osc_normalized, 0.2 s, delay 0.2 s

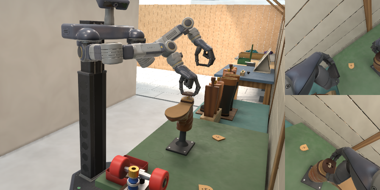R 593 -31 285, 3 0 -100, 99 11 2, 46, tips 14 17 124, 24 78 125, 6 78 125, -10 43 56, -22 42 51. L 578 168 404, 1 0 -100, -99 -12 -1, 44, tips 15 -17 124, 23 -76 125, 6 -76 125, -10 -43 56, -22 -42 51. Base. Camera 1061 -1119 599, -54 79 -28, 82 57 4

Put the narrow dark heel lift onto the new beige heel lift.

[0.002, 0.001, -0.022, 0.000, 0.000, 0.000, 0.35, 0.000, 0.000, 0.000, 0.000, 0.000, 0.000, 0.000, 0.000, 0.000, 0.000, 0.000, 0.000, 0.000, 0.000, 0.000, 0.000, 0.000, 0.000, 0.000, 0.000, 0.000, 0.38, 0.000, 0.000, 0.000, 0.000, 0.000, 0.000, 0.000, 0.000, 0.000, 0.000, 0.000, 0.000, 0.000, 0.000, 0.000, 0.000, 0.000, 0.000]
